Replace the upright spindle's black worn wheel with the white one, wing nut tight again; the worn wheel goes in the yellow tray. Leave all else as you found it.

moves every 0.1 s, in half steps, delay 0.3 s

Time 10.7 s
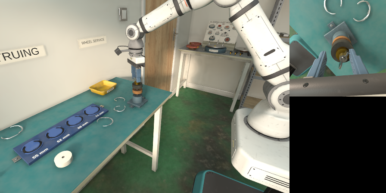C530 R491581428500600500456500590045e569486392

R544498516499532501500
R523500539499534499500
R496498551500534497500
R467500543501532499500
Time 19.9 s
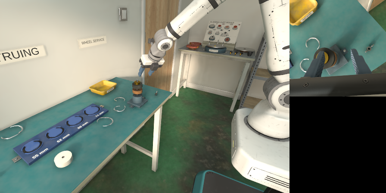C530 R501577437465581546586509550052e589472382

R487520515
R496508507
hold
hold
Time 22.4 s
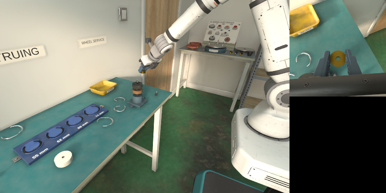C530 R499580458457574552577500564029e585475390

R505586520501498501500
R505584514501496501500
R503578511
R501564507
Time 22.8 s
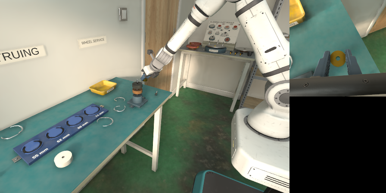C530 R502595466457574551576499565029e579482399

R500552503
R500536500
R500516500
hold
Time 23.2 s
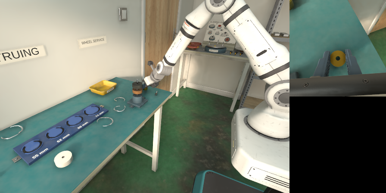C530 R503611468456574551575499566029e571491407

hold
R500500500500500500517
hold
hold
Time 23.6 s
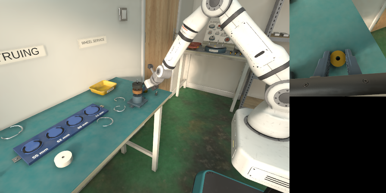C530 R503616468456574551575499566029e569494409

hold
R501496499
R501474496
R503448489500500500506
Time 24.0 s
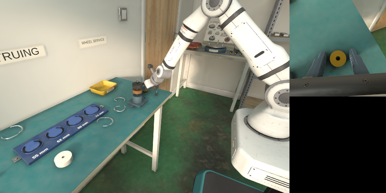C530 R503616468456574551575499566046e569494409

R508428468
R508418448501502501509
R508414436
R510414435501502501505
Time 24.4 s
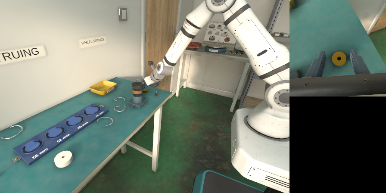C530 R503609467456574551575499566052e571491406

R510416435501504501500
R507418432501504501507
R497428425
R486446422501504501505
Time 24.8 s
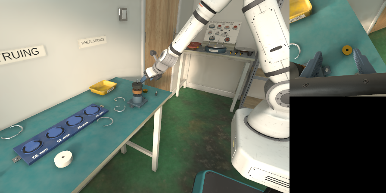C530 R505591453456572553576500565062e581478393

R464488429
R450530443501502501500
R448550469501502501500
R458548491
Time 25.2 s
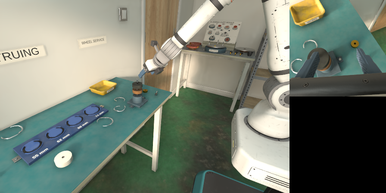C530 R503577438456571555578500563074e591471381

R470540509
R478534518
R487520515
hold
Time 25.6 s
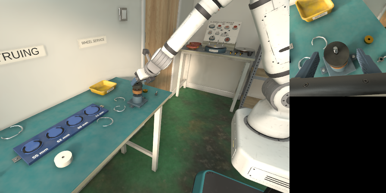C530 R494587432457570556579499562074e580476380

hold
R501498501500500500460
R501500501500500500460
R500500500500500500460
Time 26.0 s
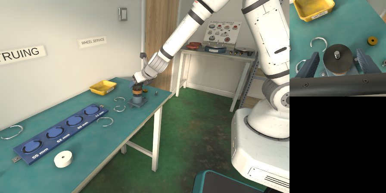C530 R491590435456570556579500562074e575479382

R500498500500500500460
R500498500500500500460
R500500500500500500460
R500500500500500500490
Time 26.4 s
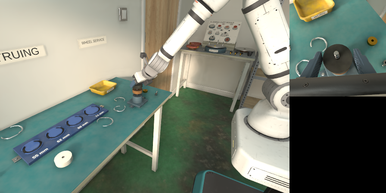C530 R491590435456571556579500562058e575479382

R500500500500500500490
R500500500500500500490
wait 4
R501470499
R501442499
R501420499
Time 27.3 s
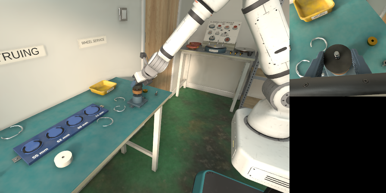C530 R491590435456571556579500562052e575479382

R496422504500498500500
R471446519500494500500
R444480540500490500500
R423516552500490500500
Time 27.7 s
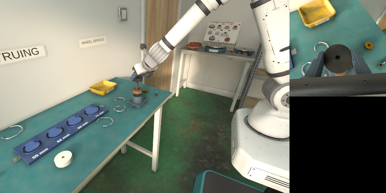C530 R491578435456570556578500562052e581475380

R417536555500490500500
R418546557500490500500
R417550558500490500500
R417550558501490501500
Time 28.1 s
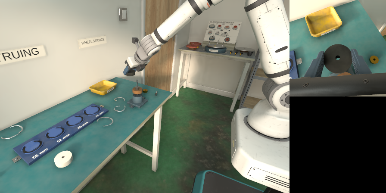C530 R479576443453571553575500567052e578477384

R416550557501490501500
R417550555501490501500
R418550557500490500500
R418550557500490500500
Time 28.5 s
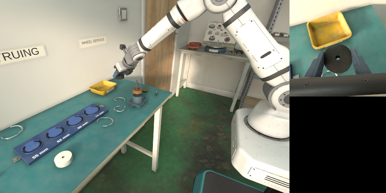C530 R462586455450571549570500572052e564491393

R421548554501490501500
R436540546501492501500
R453528532500494500500
R474514517
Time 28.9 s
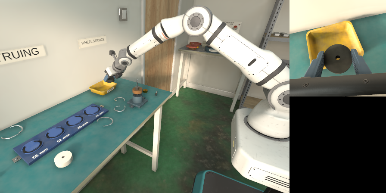C530 R444597467446571546565500576052e551509402

hold
hold
hold
R497516500
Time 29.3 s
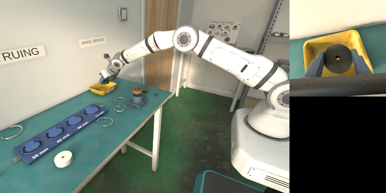C530 R436602473445571544562500579052e545525407

R493534504
R490546504
R490546504
R490538504500500503500
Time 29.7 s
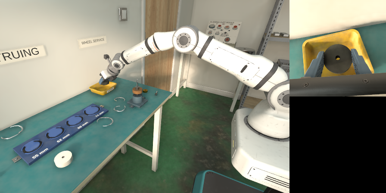C530 R436603473445571544562500579052e544526408

R493532504
R497518503
hold
R500502500
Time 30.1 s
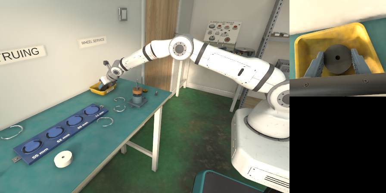C530 R433613474445571544562500578052e542534409

hold
R500502500500500500515
hold
hold
hold
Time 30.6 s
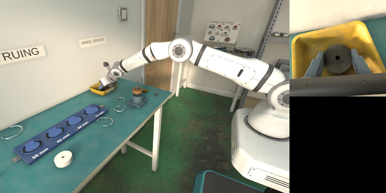C530 R433615474444570544562500579052e541536409

R503494497
R514478489
R524454479500498500500
R520428472500494500500
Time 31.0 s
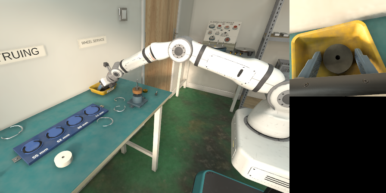C530 R433615474444570544562500579067e541536409

R510420465500490500500
R501440438500488500500
R497468408500488500503
R495490391501488499500
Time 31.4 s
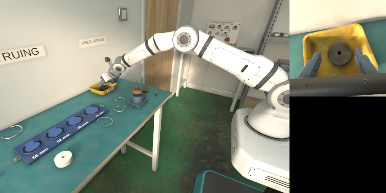C530 R436607470443570543560500580067e545525407

R493500390500488497500
R493504390500488500500
R493506390499490501500
R495506388500490500500
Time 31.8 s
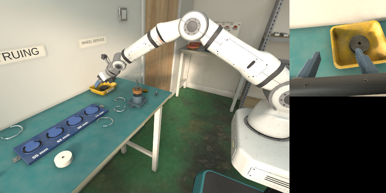C530 R436598450439570538552499585070e547513399

R495504391500490500500
R496506390500488500500
R495506391500488500503
R495506391500490500500
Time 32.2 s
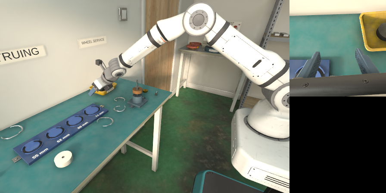C530 R434599427437570533545499589070e547507388

R496508390500490500500
R495508388499488501500
R495506388499488501500
R495504391500488500500
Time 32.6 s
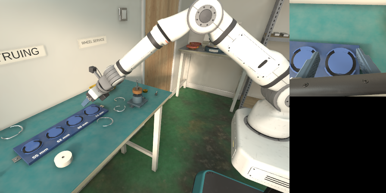C530 R433601404434570528538499592073e547505378

R495504391500490500500
R495506391500490500500
R495506388499488499503
R495506388499488499500
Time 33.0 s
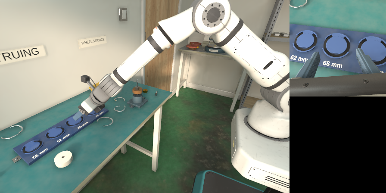C530 R432602380432570522530500595073e546504368

R495506391500488500500
R495506391500490500500
R495506397500490500500
R496504415499490501500
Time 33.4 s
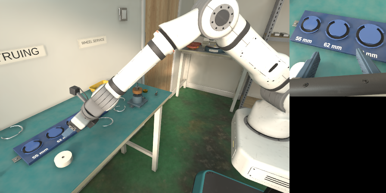C530 R431603357431570516522500597076e546505357

R498504441
R498500469500496500500
hold
hold
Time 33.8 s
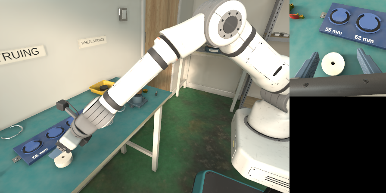C530 R430604338430570512516500599076e545508347

R501500501
hold
hold
R508512500
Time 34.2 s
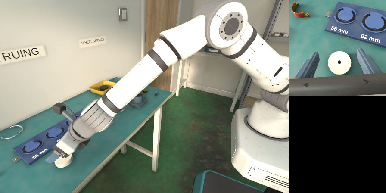C530 R430604334429570511515500599076e545509345

R516528499
R508540500
R497540503
R490536504
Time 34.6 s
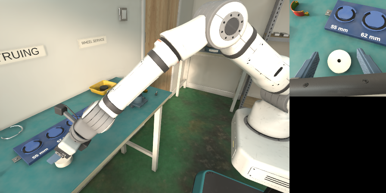C530 R431606334429570511515500599076e545509345

R490528501
R494516500
R497506500
hold
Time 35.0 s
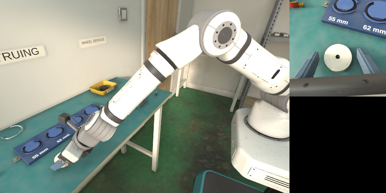C530 R431614335430570511515500599076e542513345

R500498500500500500460
R500498500500500500460
R500498500500500500460
R500500500500500500460
R500500500500500500460
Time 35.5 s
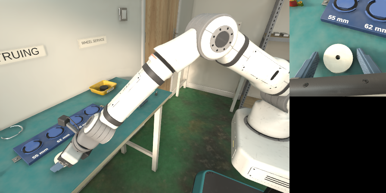C530 R430616335430570511515500599076e541515345

R500500500500500500460
R500500500500498500490
R500500500500500500490
R501500501500500500490
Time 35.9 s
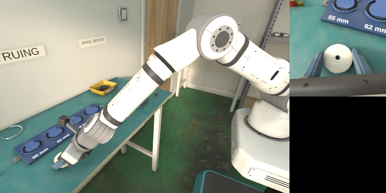C530 R430616335430570511515500599055e541515345

hold
hold
hold
hold
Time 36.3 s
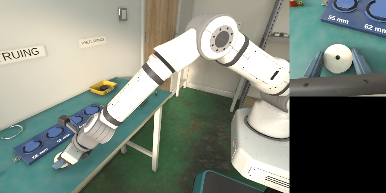C530 R430616335429570510514500599055e541515345

R511480517500504500500
R525462540500510500500
R541450566500514500500
R551456584500518500500
R555460594500520500500
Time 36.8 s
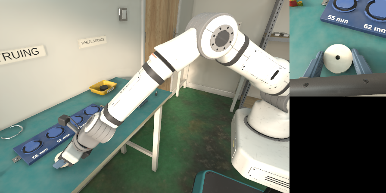C530 R431615336430570511515500599055e542514345

R558460594500522500500
R558460594500522500500
R558460594500522500500
R558460594501522499500
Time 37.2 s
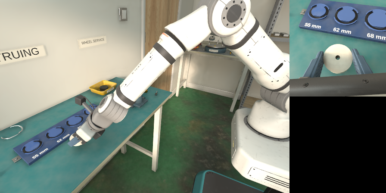C530 R441605352431570519527500596055e549501352

R558460594501522499500
R556460593500520500500
R558460594500520500500
R558458594500522500500
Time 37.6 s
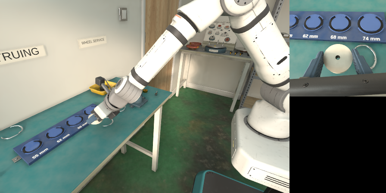C530 R453597372435570530542500591055e558491360

R556458593501522499500
R556460593501522499500
R559462593500522500500
R561466594500522500500
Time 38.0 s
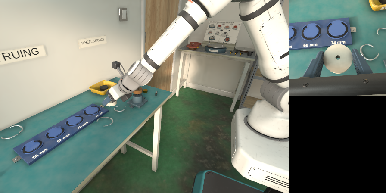C530 R465588392440570539555501584055e567482367

R559470596500520500500
R561480597501522499500
R559486593501520499500
R548496576500516500500
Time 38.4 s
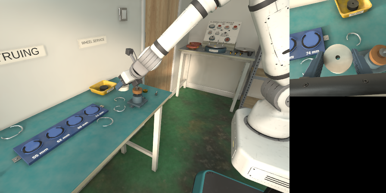C530 R477580412447570548567500574055e577476373

R534500556500512500500
R518502530
hold
R501500499501502501500
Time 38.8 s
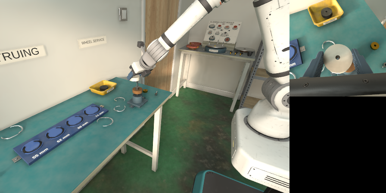C530 R488577429453570554576500565055e583474378

hold
R500500500500500500500
hold
hold
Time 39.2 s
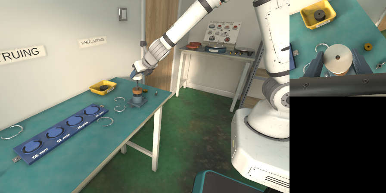C530 R491577435456570556579500562055e583474380

R500504500
R501510499
R501518499
R499524499
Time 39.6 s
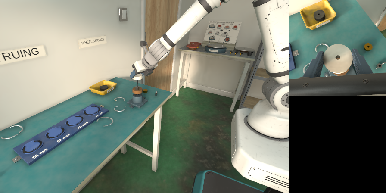C530 R491577435456570556579500562055e583474380

R496528499
R497524497
R500516500
R506508503
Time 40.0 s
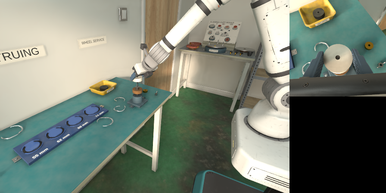C530 R491581434456570556579500562055e581475380

hold
hold
hold
R503498503
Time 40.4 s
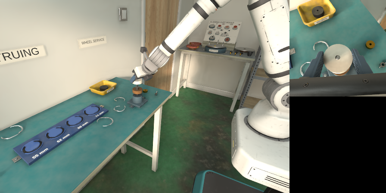C530 R491584434455569556579500562055e579476381

R503500503
R501510501
R501524501
R500530500
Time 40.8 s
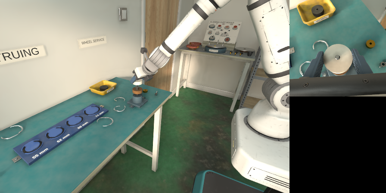C530 R492585435455570556578500562055e579476381

R499526499
R499514499
hold
R500502500
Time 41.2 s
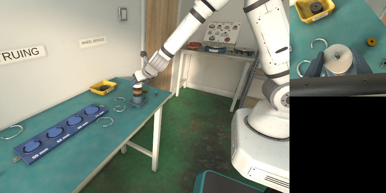C530 R492589435456570556579500562055e576478382

hold
R500502500500500500518
hold
hold
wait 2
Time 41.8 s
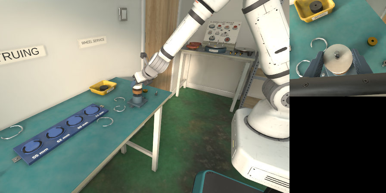C530 R491590434456570556579500562055e575479382

hold
R500494500
R500474500
R501450501
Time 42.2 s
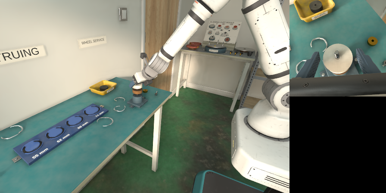C530 R491590435456570556579500562073e575479382

R504432504
R507432513499500499495
R519458540499498499500
R531492567499498499492
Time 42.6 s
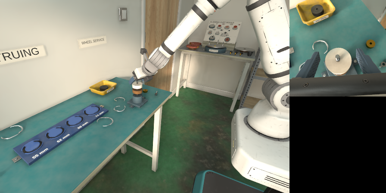C530 R492584435456570556579500562073e578477381

R538524580497496497500
R538542580497496497495
R536560571497496497500
R529574561499498499496
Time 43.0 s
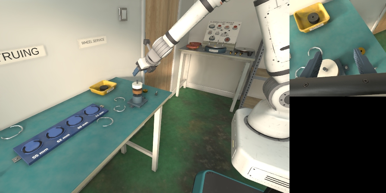C530 R496577445456571555578500563063e585473383

R523584550499498499500
R518586538499496499500
R515572527499496499500
R510550519499498499500
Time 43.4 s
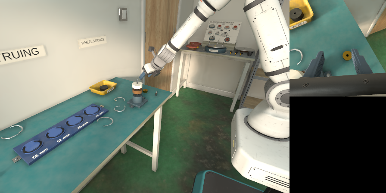C530 R503591459456573553576500565054e582478393

R504524510
R501508501500500500497
hold
hold
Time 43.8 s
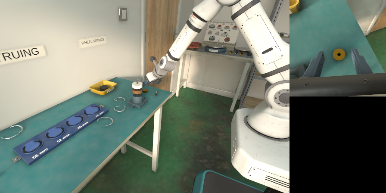C530 R506604464456574551575500566054e576485402

hold
hold
R497514506
R491530511
R488540514
